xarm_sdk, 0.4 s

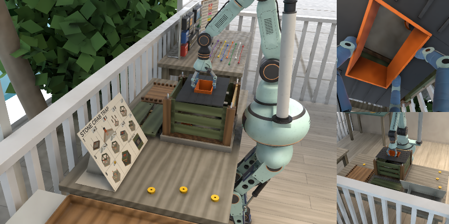R 322 -1 274, 1 0 -100, 100 1 1, 92, tips 0 -71 145, 35 29 147, -35 29 146. Base. Camera 80 1581 951, 23 -85 -47, -96 -27 3
arm.set_servo_cartesian([321.5, -0.6, 274.4, 179.4, -0.1, 90.3])
arm.set_gripper_position(550)
arm.move_thumb(0.0, -71.0, 145.3)
arm.move_index(34.9, 28.8, 146.7)
arm.move_middle(-35.1, 29.1, 146.4)
base.move(0.0, 0.0, 0.0)

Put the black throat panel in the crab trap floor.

arm.set_servo_cartesian([321.2, -1.7, 272.3, 179.7, -0.5, 89.3])
arm.set_gripper_position(463)
arm.move_thumb(0.0, -40.8, 146.4)
arm.move_index(25.9, 7.8, 142.7)
arm.move_middle(-23.1, 5.2, 141.4)
base.move(0.1, 0.1, 0.0)
